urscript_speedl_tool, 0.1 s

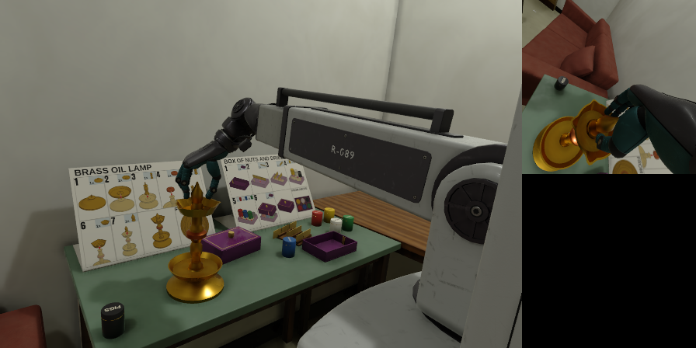R -144 234 764, -6 99 9, -98 -4 -18, 38, tips 15 21 122, 21 74 123, 4 74 123, -12 74 120, -27 76 107. Base. Camera 493, 1 22 97, 100 -6 0

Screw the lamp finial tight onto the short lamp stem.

speedl(in_tool([0.008, -0.006, -0.001, 0.04, -0.03, -1.96]), a=5)
rq_move(152)
set_thumb([0.000, 0.000, 0.000])
set_index([0.000, 0.000, 0.000])
set_middle([0.000, 0.000, 0.000])
set_ring([0.000, 0.000, 0.000])
set_little([0.000, 0.000, 0.000])
set_base([0.000, 0.000, 0.00])
